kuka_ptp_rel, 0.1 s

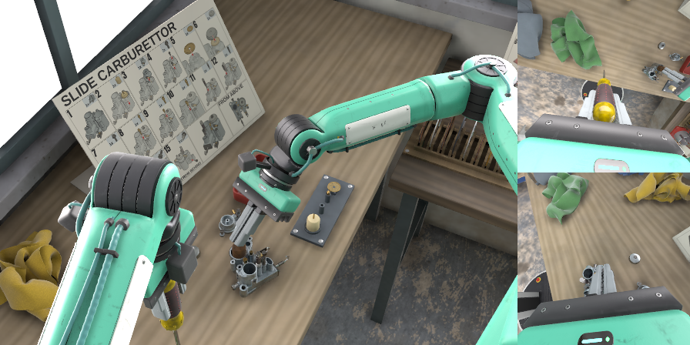R joints 86 47 -87 108 -75 49 -27, 578 -69 96, 11 69 -71, 99 -15 1, 2. L joints 124 42 -91 104 123 -105 81, 483 180 333, -5 -1 -100, 24 -97 0, 31. Torso joints 504. Base. Camera 139 433 1053, 40 -51 -76, -79 -61 -1

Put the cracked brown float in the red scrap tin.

R: PTP_REL {A1 0.82, A2 0.06, A3 0.60, A4 0.08, A5 0.65, A6 0.90, A7 0.41}
R: GRIP(2.6)
L: GRIP(0.0)
